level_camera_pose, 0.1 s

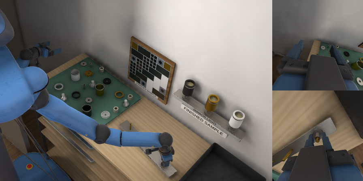R 273 1513 897, 14 99 5, 29 1 -96, 32. L -429 1340 1598, 55 32 77, 82 0 -58, 94. Base. Camera 1573, 5 73 68, 100 -8 0
R568878474514599505529501404032 L393835650555532577582500442094 B500500500

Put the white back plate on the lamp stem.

R568877474
